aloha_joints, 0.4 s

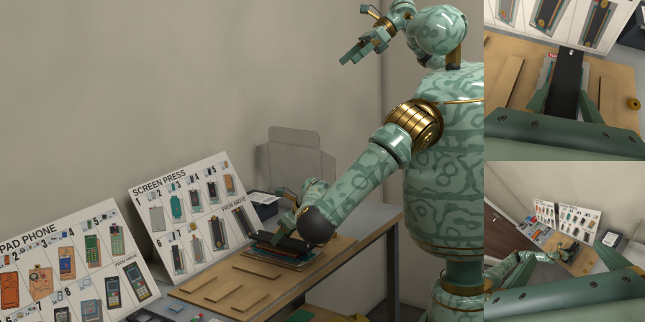R joints 105 39 -50 126 -116 92 24, 369 -35 1406, 47 68 -56, 74 -65 -17, 110. L joints 34 48 -62 117 37 -84 -88, 465 219 917, 63 1 -78, 1 -100 0, 56. Torso joints 418. Base. Camera -635 1601 1705, 64 -71 -29, -76 -64 -8
[0.597, 0.835, -1.090, 2.042, 0.637, -1.458, -1.537, 0.51, 1.828, 0.674, -0.880, 2.199, -2.032, 1.600, 0.424, 1.00, 0.418, 0.000, 0.000, 0.000]

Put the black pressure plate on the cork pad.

[0.593, 0.827, -1.096, 2.022, 0.619, -1.440, -1.541, 0.43, 1.827, 0.675, -0.880, 2.199, -2.032, 1.600, 0.424, 1.00, 0.418, 0.000, 0.000, 0.000]
